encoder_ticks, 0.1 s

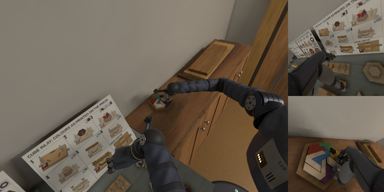R joints 12 66 -11 102 29 -98 91, 453 -564 861, 0 -2 -100, 17 -99 2, 4, tips 18 33 107, 18 59 108, 7 45 63, -10 43 56, -22 41 51. L joints 106 18 -95 88 70 -78 73, 610 7 1055, 0 0 -100, -100 0 0, 96, tips 15 12 123, 21 -106 124, 4 -106 125, -13 -107 122, -28 -104 102. Torso joints 658. Camera 472 272 1651, 13 -74 -66, -99 -10 -8
2182,2800,1921,3208,2379,928,3081,4,18,33,107,18,59,108,7,45,63,-10,43,56,-22,41,51,3249,2248,967,3046,2840,1158,2880,96,15,12,123,21,-106,124,4,-106,125,-13,-107,122,-28,-104,102,658

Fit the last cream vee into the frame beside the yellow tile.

2177,2798,1920,3206,2376,936,3080,0,18,40,103,20,50,104,7,44,63,-10,42,56,-21,41,50,3249,2248,967,3046,2840,1158,2880,96,15,12,123,21,-106,124,4,-106,125,-13,-107,122,-28,-104,102,658
